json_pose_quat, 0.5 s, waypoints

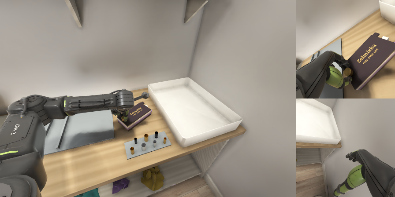R 379 -304 242, 0 0 -100, 100 0 0, 96, tips 15 -12 123, 21 106 124, 4 106 125, -13 107 122, -28 104 102. L 468 330 70, 0 2 -100, -58 -81 -2, 24, tips 15 -27 124, 24 -66 126, 6 -66 125, -10 -40 66, -22 -39 59. Base. Camera 101 33 545, 73 31 -61, 39 -92 0
{"right": {"position": [0.379, -0.304, 0.242], "rotation": [0.001, 0.707, 0.707, 0.001], "gripper": 0.096, "thumb": [0.015, -0.012, 0.123], "index": [0.021, 0.106, 0.124], "middle": [0.004, 0.106, 0.125], "ring": [-0.013, 0.107, 0.122], "little": [-0.028, 0.104, 0.102]}, "left": {"position": [0.468, 0.330, 0.070], "rotation": [0.009, -0.952, 0.306, 0.001], "gripper": 0.024, "thumb": [0.015, -0.027, 0.124], "index": [0.024, -0.066, 0.126], "middle": [0.006, -0.066, 0.125], "ring": [-0.010, -0.040, 0.066], "little": [-0.022, -0.039, 0.059]}, "base": [0.000, 0.000, 0.000]}

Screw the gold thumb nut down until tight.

{"left": {"position": [0.468, 0.331, 0.070], "rotation": [0.008, -0.947, 0.320, 0.001], "gripper": 0.006, "thumb": [0.016, -0.043, 0.120], "index": [0.023, -0.057, 0.124], "middle": [0.006, -0.060, 0.123], "ring": [-0.010, -0.040, 0.063], "little": [-0.021, -0.039, 0.056]}}
